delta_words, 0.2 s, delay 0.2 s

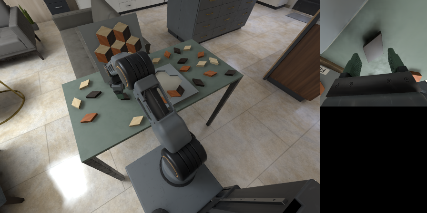R -246 641 559, 0 100 0, 6 0 -100, 68. Base. Camera 1530, 0 82 57, 100 0 0

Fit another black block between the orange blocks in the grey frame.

R right 4 down 8
